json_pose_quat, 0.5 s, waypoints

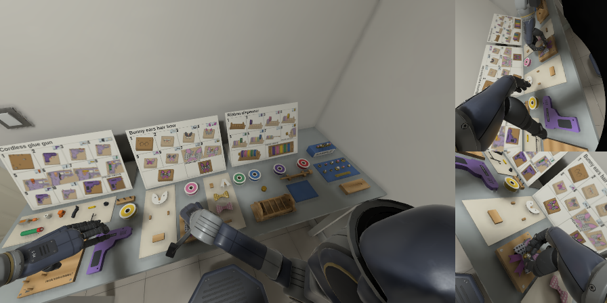R 343 59 53, -1 -1 -100, 89 46 -1, 14, tips 15 33 123, 23 62 125, 6 61 125, -10 40 66, -22 39 59. L 310 354 179, 27 17 -95, -43 90 4, 96, tips 15 12 123, 21 -106 124, 4 -106 125, -13 -107 122, -28 -104 102. Base. Camera 109 -20 688, 66 -18 -73, -26 -96 0
{"right": {"position": [0.343, 0.059, 0.053], "rotation": [0.000, -0.522, -0.853, 0.006], "gripper": 0.014, "thumb": [0.015, 0.033, 0.123], "index": [0.023, 0.062, 0.125], "middle": [0.006, 0.061, 0.125], "ring": [-0.010, 0.040, 0.066], "little": [-0.022, 0.039, 0.059]}, "left": {"position": [0.310, 0.354, 0.179], "rotation": [0.151, -0.217, 0.963, 0.054], "gripper": 0.096, "thumb": [0.015, 0.012, 0.123], "index": [0.021, -0.106, 0.124], "middle": [0.004, -0.106, 0.125], "ring": [-0.013, -0.107, 0.122], "little": [-0.028, -0.104, 0.102]}, "base": [0.000, 0.000, 0.000]}

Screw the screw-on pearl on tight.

{"right": {"position": [0.344, 0.059, 0.054], "rotation": [-0.003, -0.341, -0.940, 0.000], "gripper": 0.005, "thumb": [0.015, 0.036, 0.124], "index": [0.024, 0.055, 0.126], "middle": [0.006, 0.056, 0.125]}}
